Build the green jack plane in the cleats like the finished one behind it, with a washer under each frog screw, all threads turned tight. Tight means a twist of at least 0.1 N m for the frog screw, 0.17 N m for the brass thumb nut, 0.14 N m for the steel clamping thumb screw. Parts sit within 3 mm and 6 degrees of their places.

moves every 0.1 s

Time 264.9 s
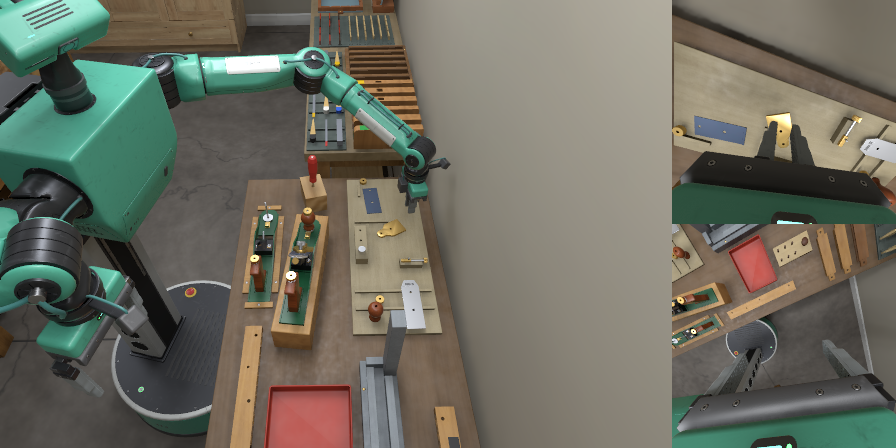C549 R424651321500600500476500403110e336608299 L561753481500600500516500401020e486663531

B507495442
B506495449
B505496463
B503499481
hold
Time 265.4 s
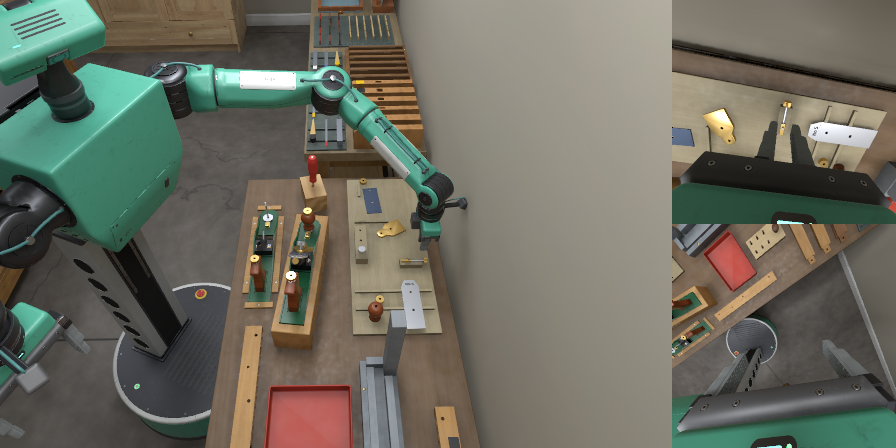C549 R407651310501600501463501407110e315608302 L565752450500600501502501400020e500663507

L500501503
hold
hold
hold
hold
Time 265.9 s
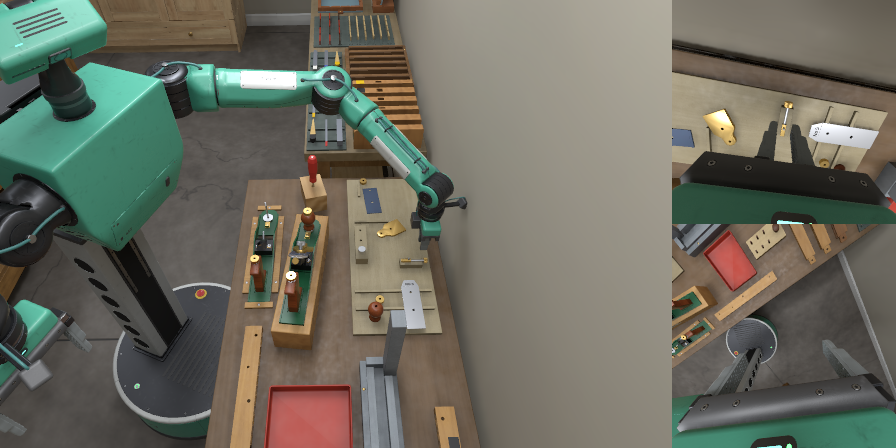C549 R408651310501600500463500407110e315608302 L565753450500600500502500400020e500663507

hold
hold
L499510496500501500500
L498519492
L498521493
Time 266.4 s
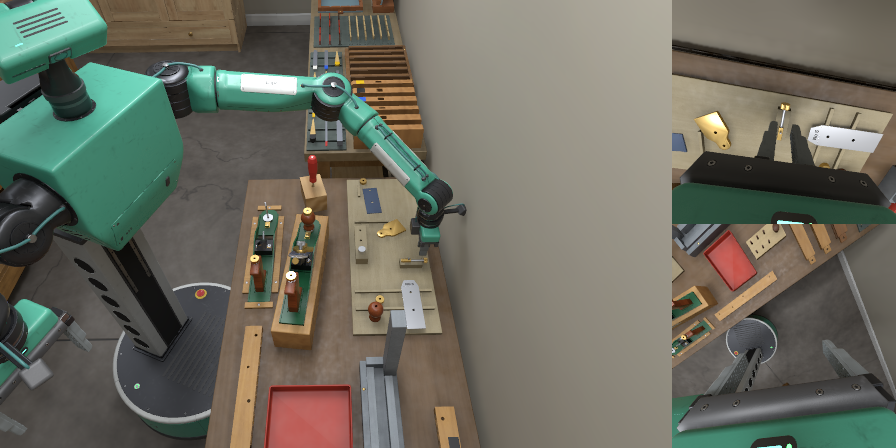C549 R408651310500600500463500407110e315608302 L565758448500600500501500400020e500666505

L499516497
L500508500
hold
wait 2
L499499501
hold
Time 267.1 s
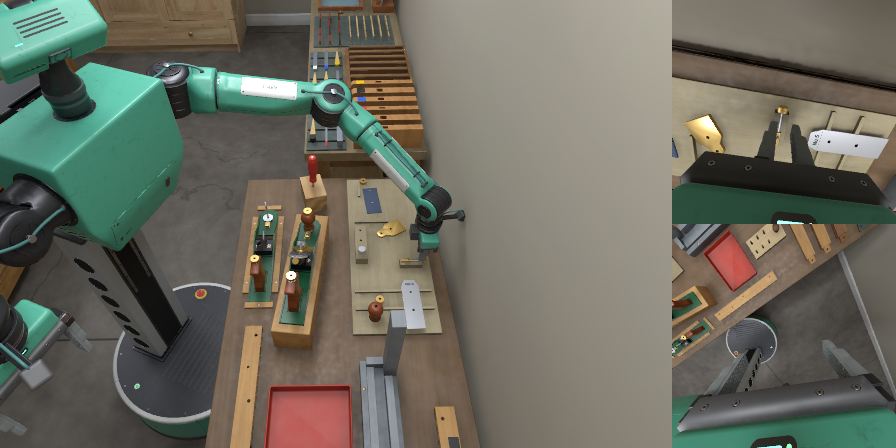C549 R408651310500600500463500407110e315608302 L565762448500600500502500400020e500669503

hold
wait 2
L499507503
L499515506
L499518505
L499516502
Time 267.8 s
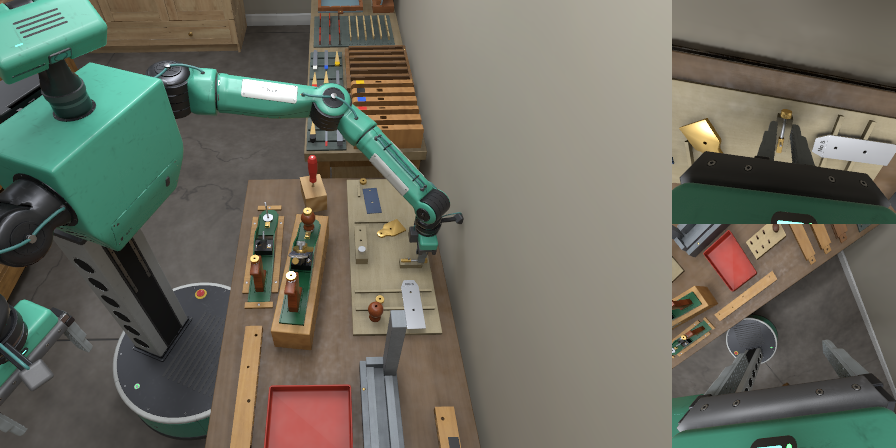C549 R408651310500600500463500407110e315608302 L565767449500600500501500400020e499673502

L499511501
L499507501
hold
L499500501
L499500501499500500500
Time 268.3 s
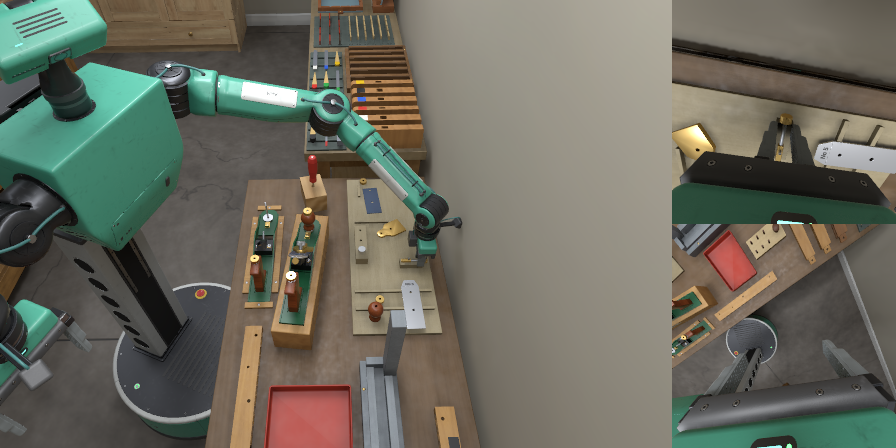C549 R408651310501600500463500407110e315608302 L565770449500600500502500400020e499675501

hold
L499500502500500500480
hold
hold
hold
L499498501
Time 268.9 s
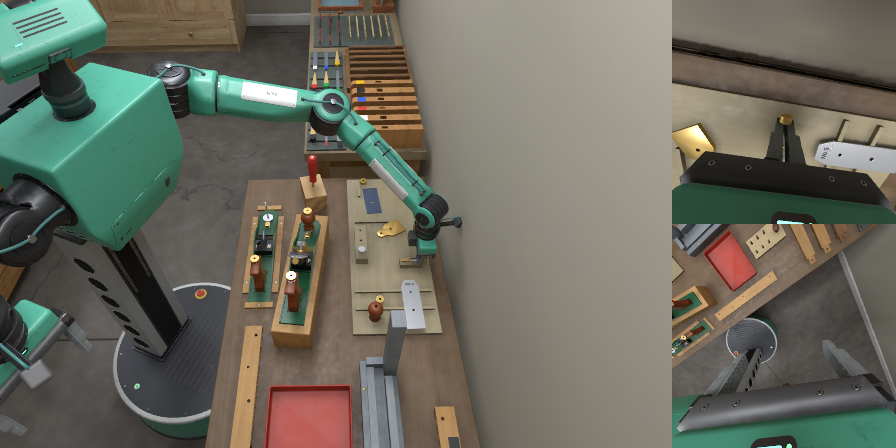C549 R408651310501600500463500407110e315608302 L565770449500600500502500400005e499675501

L498488501e502491501
L495477501499502499500e504481509
L481471499497509497500
L466471498495516495500
L455472498493521494500
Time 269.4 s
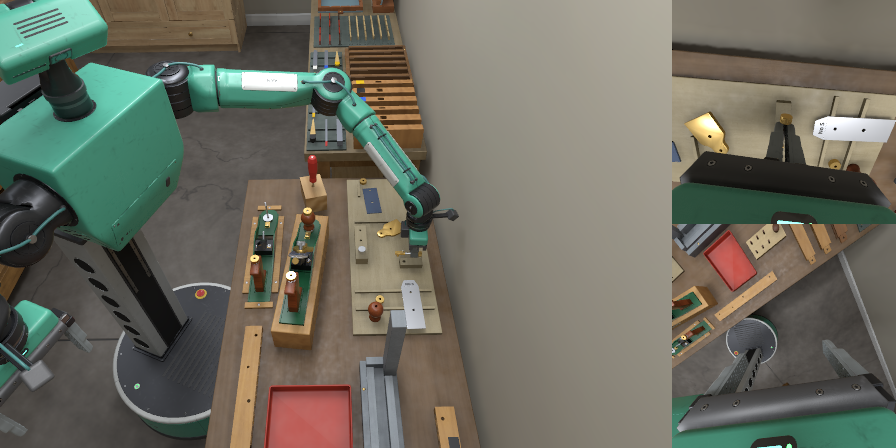C549 R408651310500600500463500407110e315608302 L558760448504600496489496401005e499664513

L449474498493524493500
L447475497493525493500e489480543
L448476496493525493500e488483538
L448475496492524493500e487489534
L448475496492524493500e486490532
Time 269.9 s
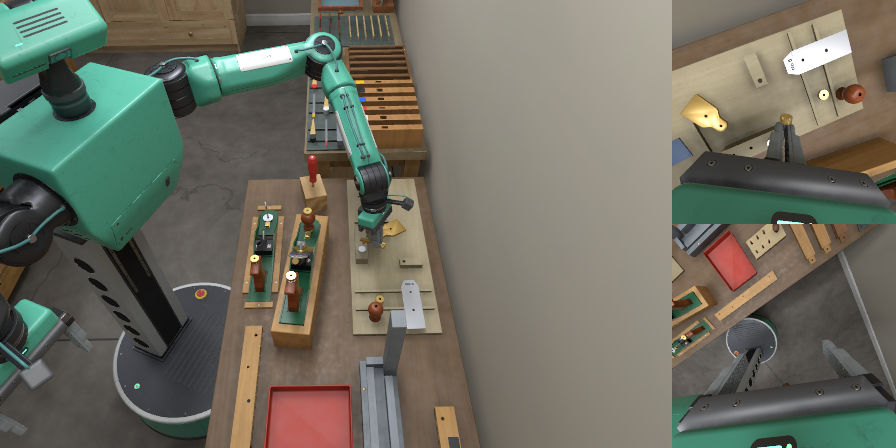C549 R408651310500600500463500407110e315608302 L530747446513597479446489417005e493654537

L448476496493525493500
L448476496493525493500
L448475496493524493500
L447475497493524493500e486494522
L447476497493524493500e487494519
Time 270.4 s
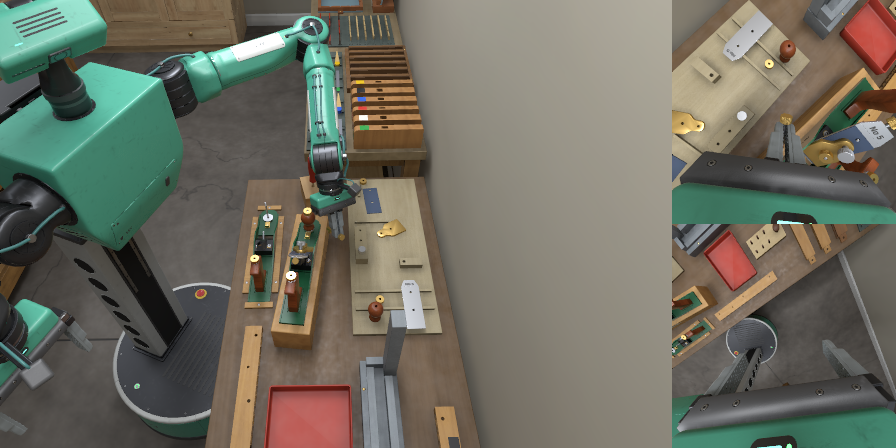C549 R408651311500600500463500407110e315608302 L502734444512591461413490451005e485651552

L446475496492524493500e486497520
L447475496492524493500e487498518
L449478497493523493500e490497512
L460486494495518495500e497500505
L473498492497512497500e504502496
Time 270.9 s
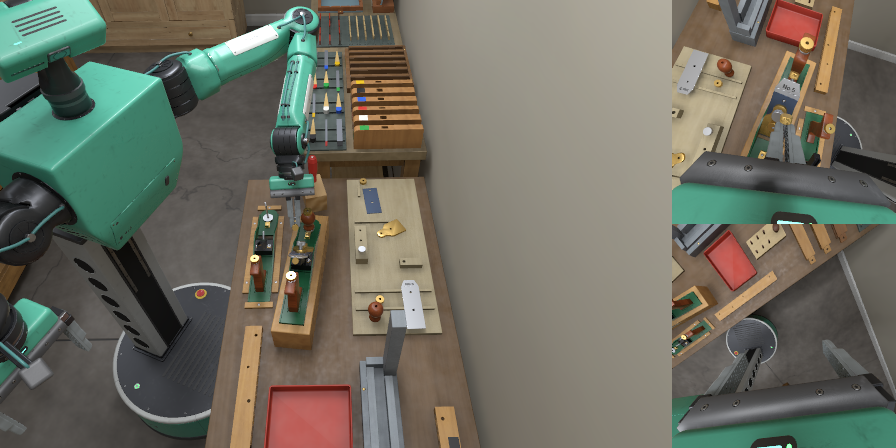C549 R408651311501600500463500407110e315608302 L475722442504584446400499491005e479649560

L486506491498507498500
L496509492
L499506496
hold
L499499501
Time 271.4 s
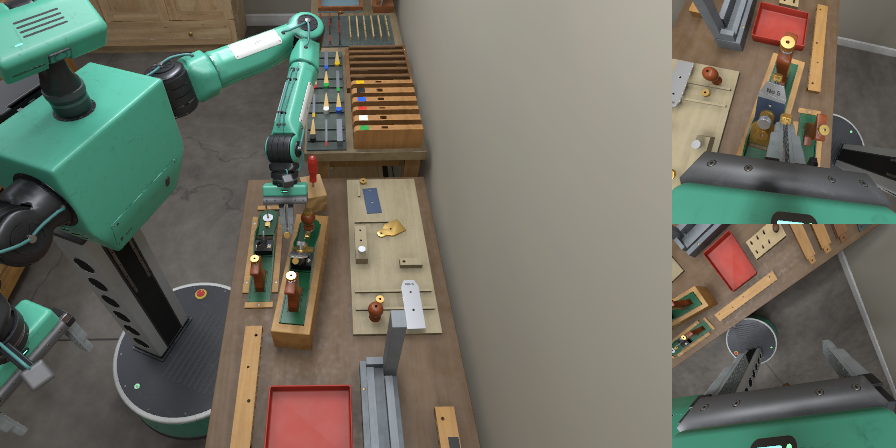C549 R408651310500600500463500407110e315608302 L472725438502583445400501497005e482651556

hold
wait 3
L500500501
hold
hold
hold
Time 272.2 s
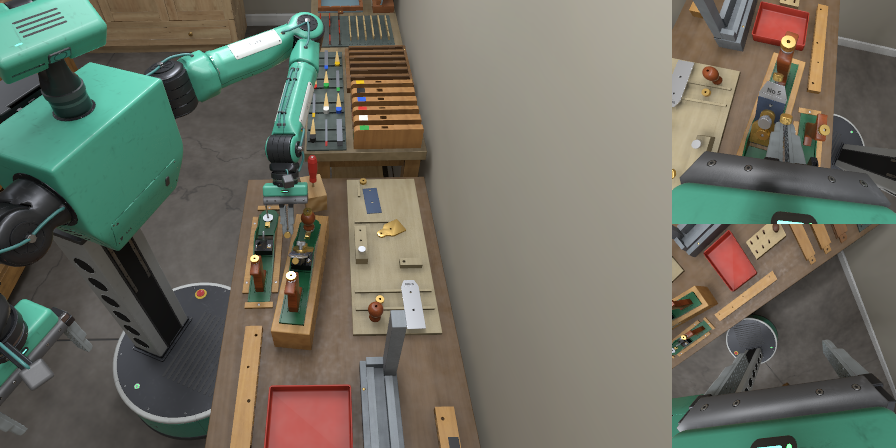C549 R408651311500600500463500407110e315608302 L472725438502583445400501497005e482651556

L499499500 B496502500
B484506499
B470511498
B461514498
B460515499
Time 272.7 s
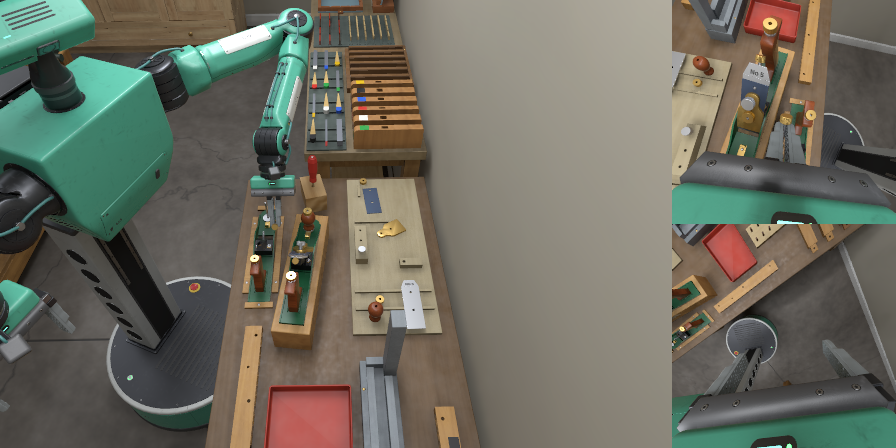C549 R396651320501600500463500407110e305609310 L461725447502583445400501498005e473651564

B467512499
B483506499
hold
hold
hold
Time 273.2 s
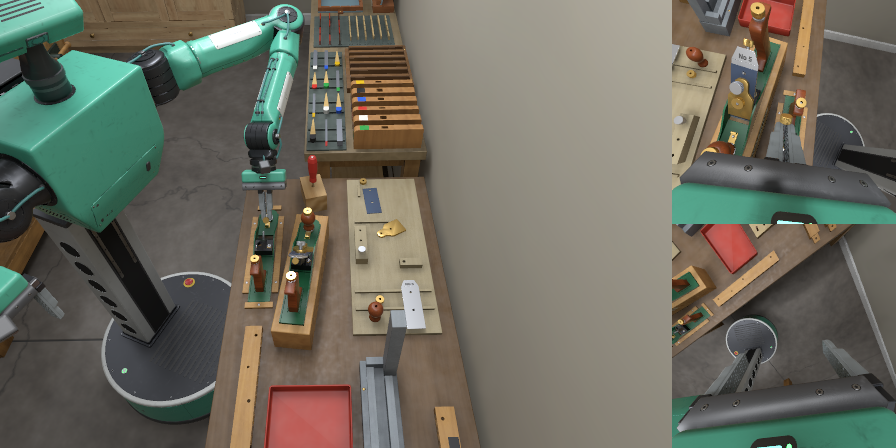C549 R393652323500600500463500407110e299608317 L458726451501583445400500498005e467651569

hold
hold
hold
hold
hold
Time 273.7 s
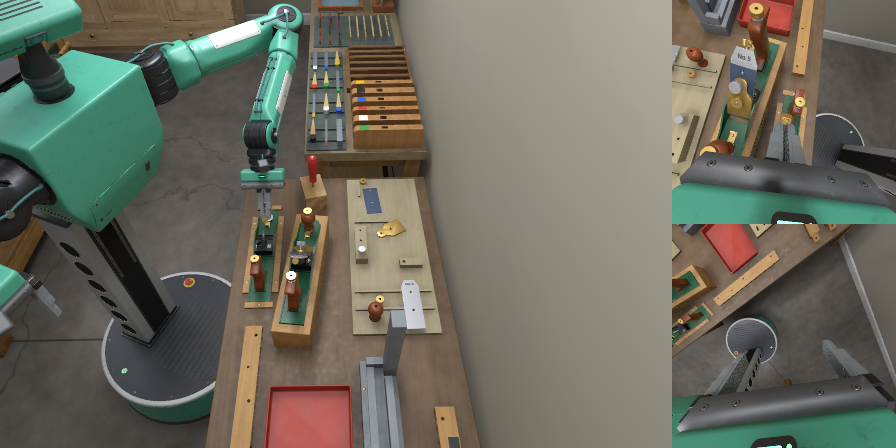C549 R391651324500600500463500407110e299608317 L457725452502583445400501498005e467651569

hold
L496509503
L493519505
L490531507
L489539508
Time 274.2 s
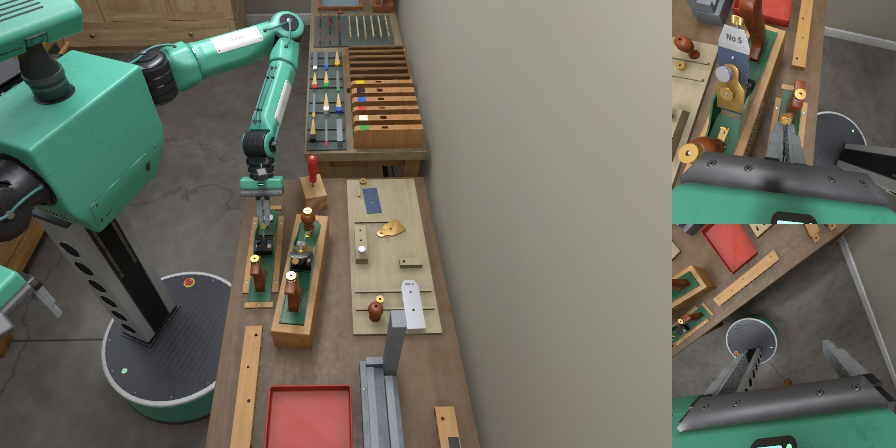C549 R391651324501600500463500407110e299608317 L454736453502583445400501498005e467656569

L489538507
L491531505
L495521500e504511494
L497512497
L499505497
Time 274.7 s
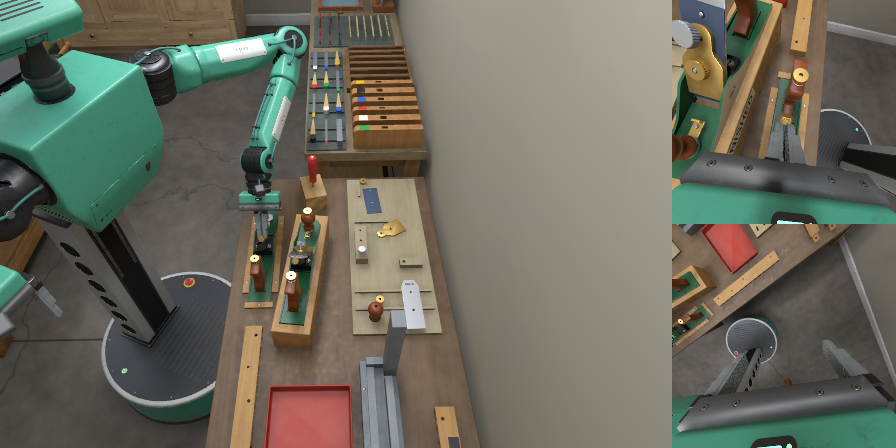C549 R391651324500600500463500407110e299608317 L451749454502583445400501498005e468666567

hold
hold
hold
hold
hold
L499499501
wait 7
L494503497500499499500
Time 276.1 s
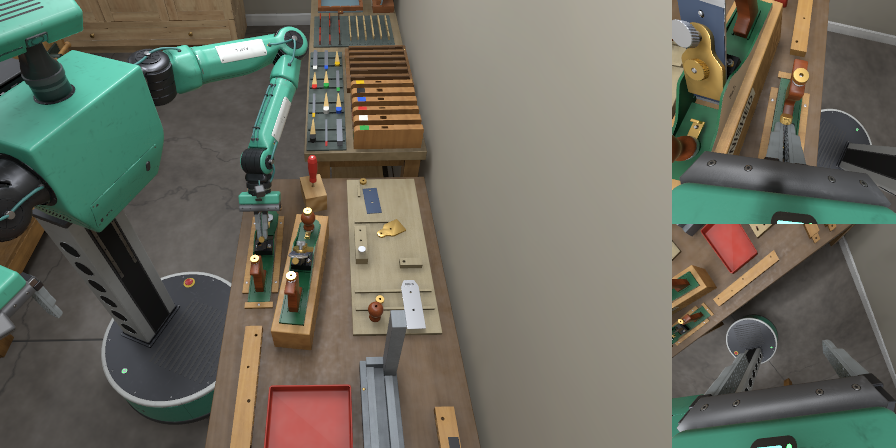C549 R391651324500600500463500407110e299608317 L451749454502583445400501498005e468666567

L489507493501499499500
L491508492
L496506494500500499500
L498504496500500499500
L499503498
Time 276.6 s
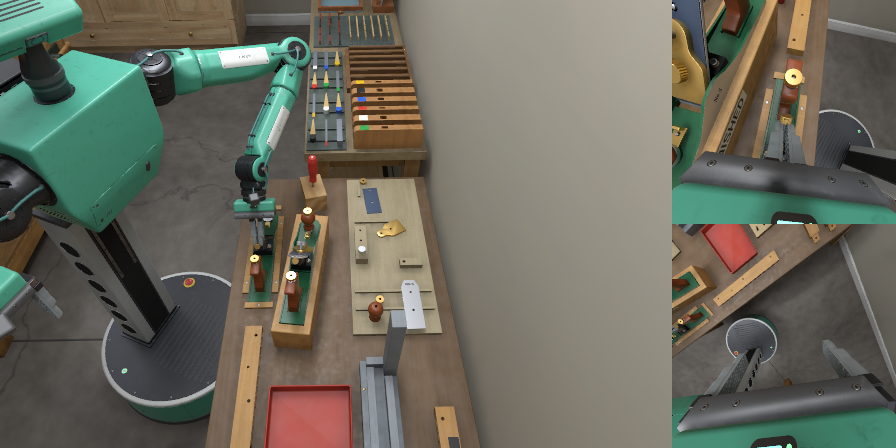C549 R391651324500600500463500407110e299608317 L448753450503584446400502497005e470671562

L499501499
L499501498
L499500498
L499499499499500500500
L499499500495500500500
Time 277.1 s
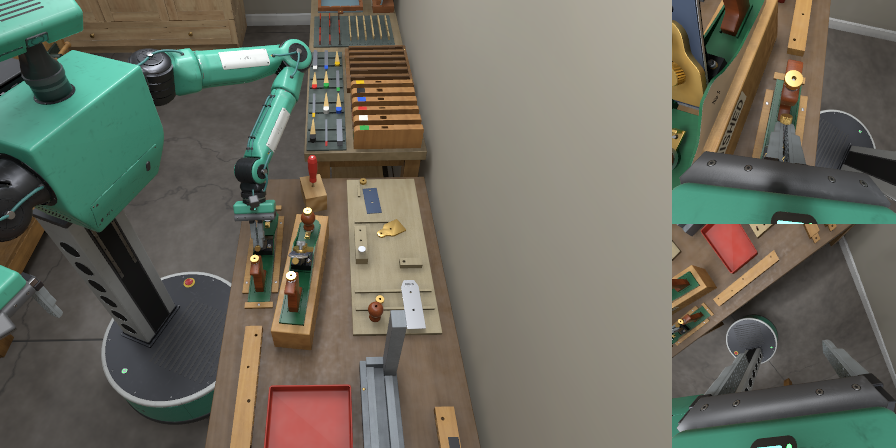C549 R391651324500600500463500407110e299608317 L448753449504584446400503497005e470672561

L499498501493500500500
L498498502492500500500
L498498502492500501500
hold
hold
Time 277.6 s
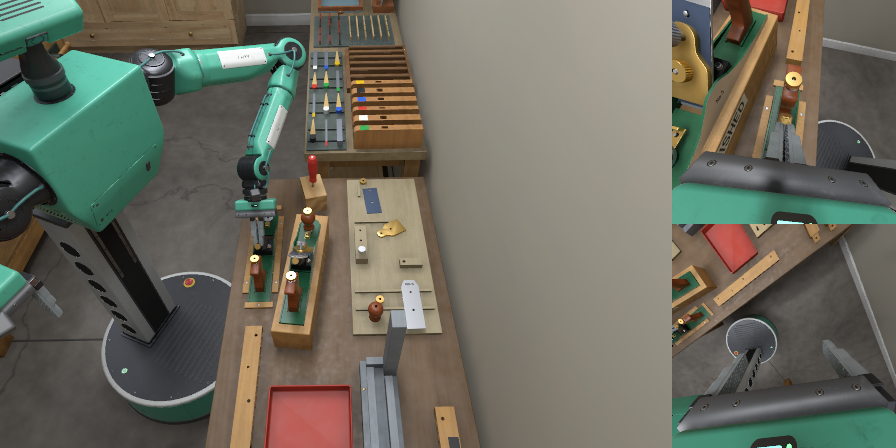C549 R391651325500600500463500407110e299608317 L448752450504577436400502497005e466674568

hold
L498500500501500500500
L498499501503500500500
L498499502504500500500
L498498503505500500500
